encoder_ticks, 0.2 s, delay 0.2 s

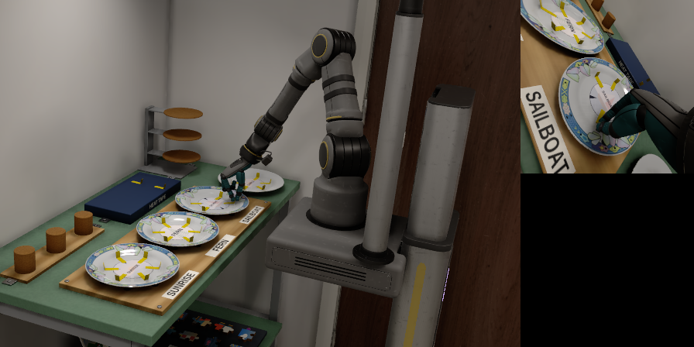R joints 58 24 23 128 48 22 -104, 381 -144 26, -13 -5 -99, 92 37 -14, 0, tips 12 33 105, 14 43 105, 5 37 59. Torso joints 540. Base. Camera -234 1490 731, 30 -89 -34, -94 -34 8
2708,2319,2308,3505,2596,2294,868,0,12,33,105,14,43,105,5,37,59,540,0,0,2048

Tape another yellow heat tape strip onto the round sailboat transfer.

2711,2326,2310,3505,2599,2289,861,0,13,36,103,15,38,104,5,37,59,540,0,0,2048
